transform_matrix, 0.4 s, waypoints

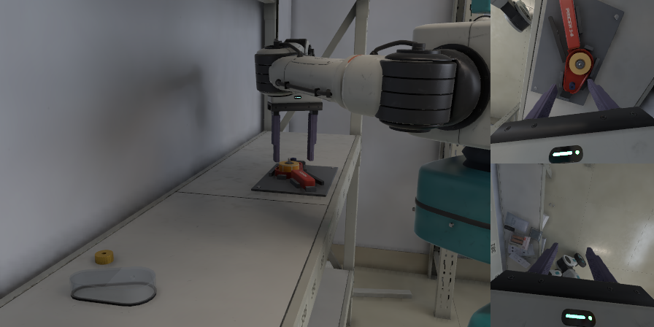R 344 -409 97, 0 0 -100, -75 -66 0, 71. L 570 6 42, 0 0 -100, 40 92 0, 78. Base. Camera -338 762 303, 81 -54 -23, -56 -83 0
right matrix: 0.658 -0.753 0.000 0.344 -0.753 -0.658 -0.003 -0.409 0.002 0.002 -1.000 0.097; gripper: 0.071
left matrix: -0.915 0.403 0.003 0.570 0.403 0.915 0.000 0.006 -0.003 0.001 -1.000 0.042; gripper: 0.078
base: 0.000 0.000 0.000

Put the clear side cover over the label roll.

left matrix: -0.915 0.404 0.000 0.546 0.404 0.915 0.000 0.043 0.000 0.000 -1.000 0.073
